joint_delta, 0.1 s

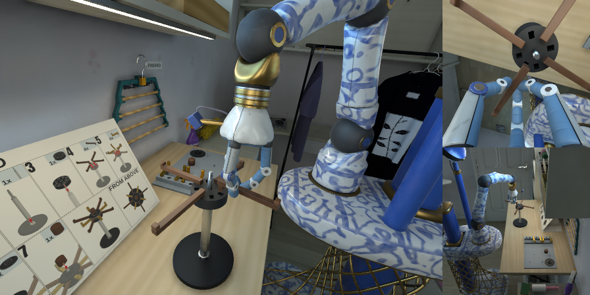R joints -35 14 18 102 1 60 158, 323 358 1097, -3 12 -99, -28 -95 -11, 7, tips 0 -17 147, 6 6 143, -6 6 143. Torso joints 573. Base. Camera 278 676 1316, 24 -88 -41, -95 -30 9

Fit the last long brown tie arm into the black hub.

R500503499510499486500493t500509496i495495496m504495497 B500500500
